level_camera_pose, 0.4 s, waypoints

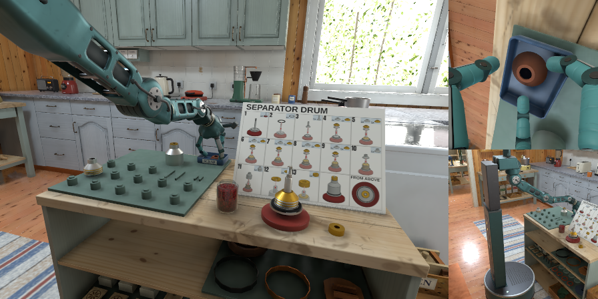R -28 291 961, 15 93 35, -52 37 -77, 68, tips 0 -43 153, 36 21 152, -36 21 153. Base. Camera 340, 1 28 96, 100 -3 0
R493573490515593535448537423068t500500500i500500500m500500500 B500500500

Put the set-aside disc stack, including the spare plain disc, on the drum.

R493571490515593535448537423070t500499500i501501500m499501500
